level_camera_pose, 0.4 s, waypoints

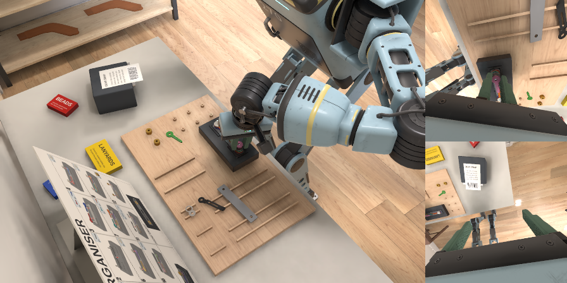R -233 521 1019, 0 100 0, -55 0 84, 110. L 43 789 630, -9 98 19, -98 -5 -20, 18. Base. Camera 860, -2 78 63, 100 3 0
R442630505500600500445500584110 L511697407491598519402495480018 B500500500

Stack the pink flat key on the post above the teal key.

L511698407491598519402494480012
